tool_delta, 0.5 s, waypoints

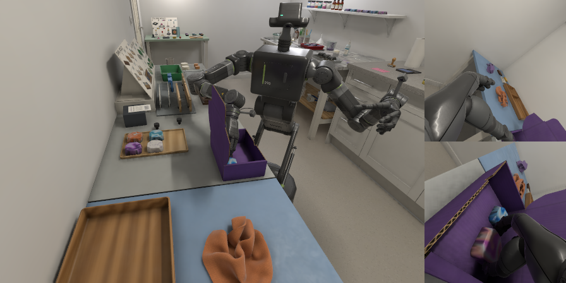R 61 562 811, -40 91 -10, 20 -2 -98, 64, tips 14 6 124, 24 86 125, 6 85 125, -10 43 56, -22 42 50. L 552 342 715, -99 6 -16, -16 -2 99, 96, tips 15 12 123, 21 -106 124, 4 -106 125, -13 -107 122, -28 -104 102. Base. Camera 590, 1 54 84, 100 -1 0

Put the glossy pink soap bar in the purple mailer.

R494500485500501500504t500498500i500502500m500502500r500500500l500500501 L500500500500500500500 B500500500
